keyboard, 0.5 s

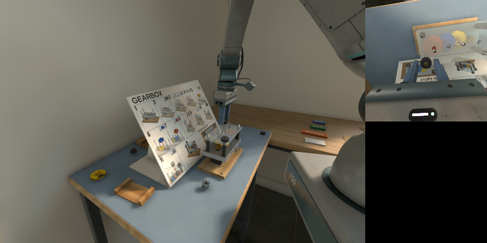R 160 246 629, -1 100 0, -60 -1 -80, 35. Base. Camera 1231, -1 37 93, 100 1 0

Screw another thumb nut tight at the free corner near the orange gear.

> d24 r35 w14 q17 z7
